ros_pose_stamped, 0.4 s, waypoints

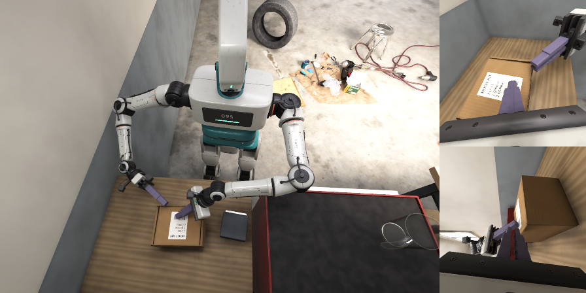R 473 -236 153, 51 86 -9, -13 -2 -99, 8. L 515 -159 139, 34 -64 -68, -88 -47 0, 0. Base. Camera 636 69 1058, -47 -10 -88, -17 99 -3
right_pose: {position: {x: 0.4734, y: -0.2365, z: 0.1531}, orientation: {x: -0.701, y: 0.231, z: -0.144, w: 0.659}}
right_gripper: {position: 0.0085}
left_pose: {position: {x: 0.5149, y: -0.1592, z: 0.1390}, orientation: {x: 0.786, y: -0.474, z: 0.341, w: 0.203}}
left_gripper: {position: 0.0000}
base: {forward: 0.0000, left: 0.0000, turn_left: 0.000}

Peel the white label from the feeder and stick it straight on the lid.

right_pose: {position: {x: 0.4757, y: -0.2486, z: 0.1592}, orientation: {x: -0.701, y: 0.231, z: -0.143, w: 0.659}}
right_gripper: {position: 0.0093}
left_pose: {position: {x: 0.5132, y: -0.1549, z: 0.1512}, orientation: {x: 0.790, y: -0.474, z: 0.333, w: 0.202}}
left_gripper: {position: 0.0400}
